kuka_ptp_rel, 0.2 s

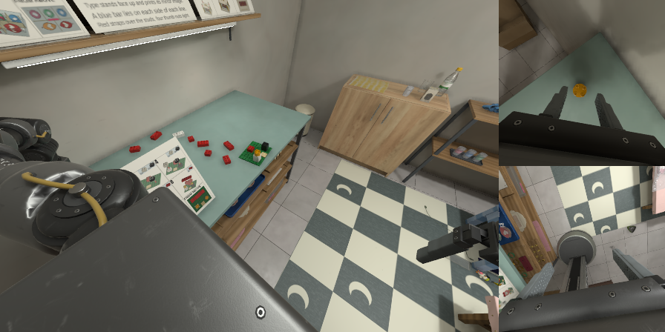R joints 127 31 -87 138 -78 37 -158, 349 -154 352, 0 0 -100, 0 -100 0, 110. L joints 88 115 -115 52 -62 -4 -16, -70 922 67, -26 27 -93, 73 69 0, 52. Torso joints 741. Base. Head 40 47. Camera 111 76 638, 52 43 -74, 64 -77 1

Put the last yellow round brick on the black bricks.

R: PTP_REL {A1 -0.01, A2 -0.09, A3 -0.01, A4 -0.08, A5 -0.01, A6 0.00, A7 -0.01}
L: PTP_REL {A1 0.13, A2 -0.09, A3 -0.23, A4 -0.20, A5 0.08, A6 0.10, A7 -0.07}
